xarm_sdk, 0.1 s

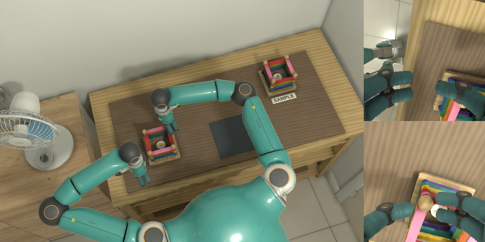R 517 9 118, 0 0 -100, -98 -19 0, 26, tips 0 -22 129, 12 21 131, -12 21 130. L 358 181 154, 0 -1 -100, 100 1 0, 26, tips 0 22 129, 12 -21 131, -12 -21 131. Base. Camera -150 140 1585, 41 -12 -91, -42 -91 -7
right.set_servo_cartesian([517.1, 8.6, 117.6, 179.9, 0.0, -79.0])
right.set_gripper_position(178)
right.move_thumb(0.0, -22.2, 129.0)
right.move_index(11.5, 21.4, 130.6)
right.move_middle(-11.5, 21.2, 130.5)
left.set_servo_cartesian([358.4, 181.1, 154.5, 180.0, 0.3, 90.5])
left.set_gripper_position(175)
left.move_thumb(0.0, 22.0, 129.3)
left.move_index(11.5, -21.1, 130.6)
left.move_middle(-11.5, -20.9, 130.8)
base.move(0.0, 0.0, 0.0)

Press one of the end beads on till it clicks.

right.set_servo_cartesian([517.1, 8.6, 135.6, 180.0, 0.0, -79.0])
right.set_gripper_position(177)
right.move_thumb(0.0, -22.1, 129.1)
right.move_middle(-11.5, 21.1, 130.5)
left.set_servo_cartesian([359.3, 217.7, 154.5, 180.0, 0.3, 90.5])
left.move_thumb(0.0, 21.9, 129.3)
left.move_index(11.5, -22.1, 130.5)
left.move_middle(-11.5, -21.0, 130.7)
